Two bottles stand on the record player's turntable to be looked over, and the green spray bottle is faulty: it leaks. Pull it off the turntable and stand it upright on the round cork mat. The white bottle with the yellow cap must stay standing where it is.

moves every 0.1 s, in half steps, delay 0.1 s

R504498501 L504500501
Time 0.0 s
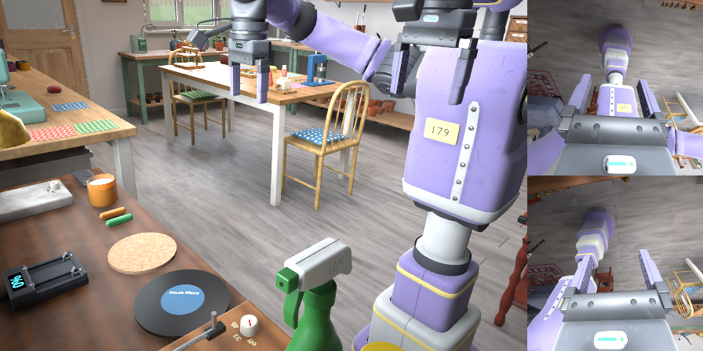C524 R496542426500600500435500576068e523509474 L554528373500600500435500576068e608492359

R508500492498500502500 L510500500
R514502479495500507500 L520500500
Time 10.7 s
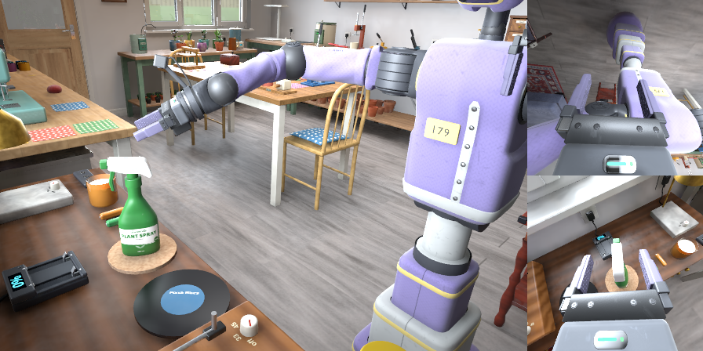C524 R441559431412541476473499596068e521531483 L592528374500600500435500576068e640497351

R509478502
hold
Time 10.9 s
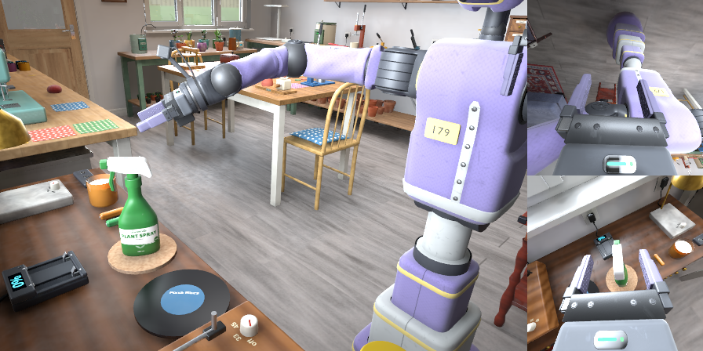C524 R443556432412541476473499596068e522530485 L592528374500600500435500576068e640497351

hold
R504498499
hold
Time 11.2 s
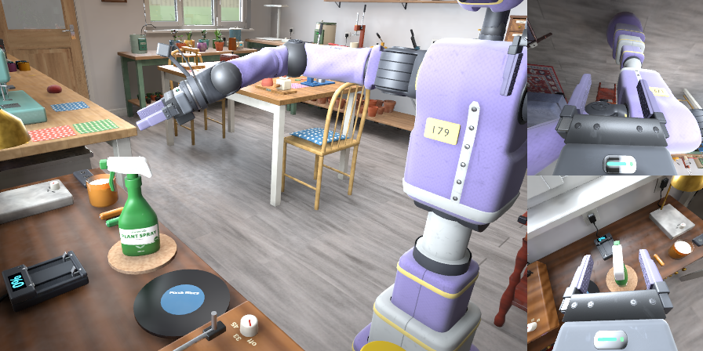C524 R443555432412541476473499596068e522530485 L592528374500600500435500576068e640497351

hold
R506498499
R507496496
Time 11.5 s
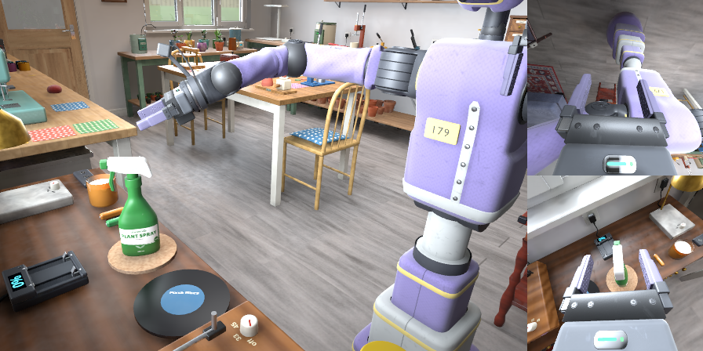C524 R443555432412541476473499596068e522530485 L592528374500600500435500576068e640497351

R505496497
hold
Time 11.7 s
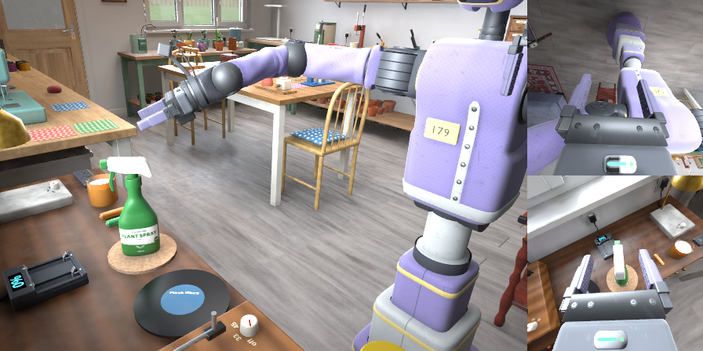C524 R443555431412541476473499596068e522530485 L592528374500600500435500576068e640497351

hold
hold
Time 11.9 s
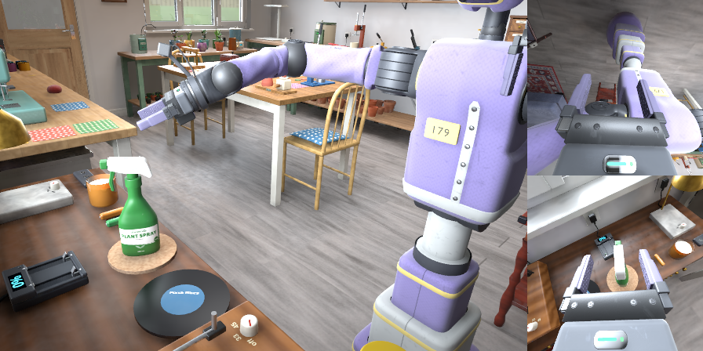C524 R443555431412541476473499596068e522530485 L592528374500600500435500576068e640497351

hold
hold
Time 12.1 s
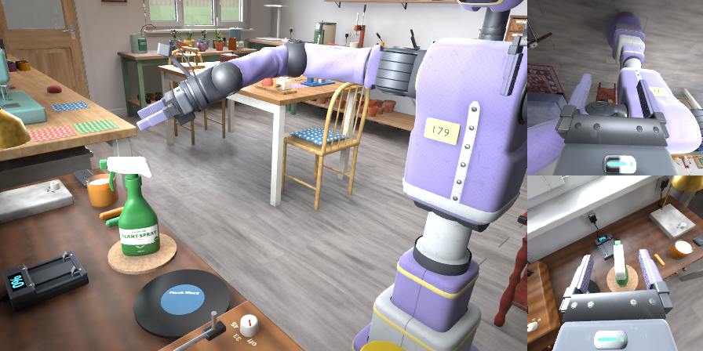C524 R443555431412541476473499596068e522530485 L592528374500600500435500576068e640497351

hold
hold
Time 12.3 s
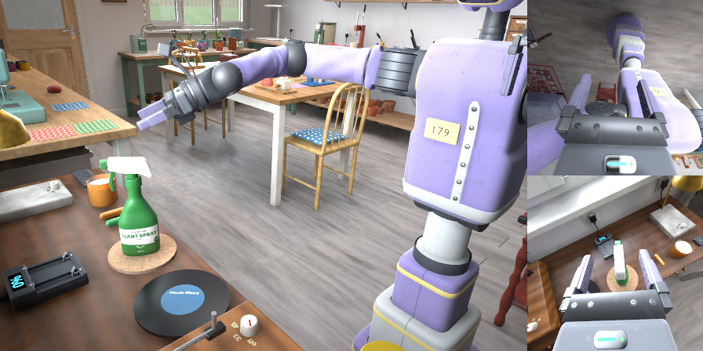C524 R443555431412541476473499596068e522530485 L592528374500600500435500576068e640497351

hold
hold
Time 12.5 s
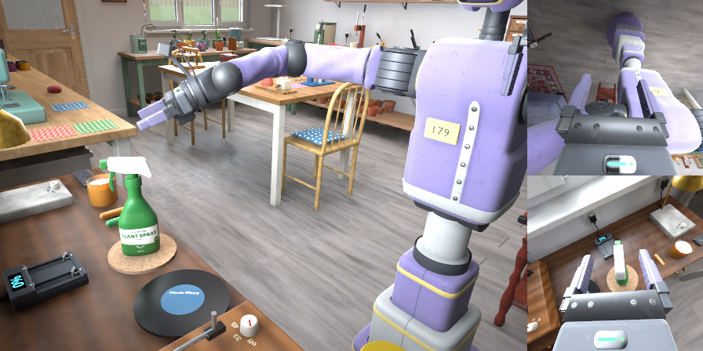C524 R443555431412541476473499596068e522530485 L592528374500600500435500576068e640497351

done
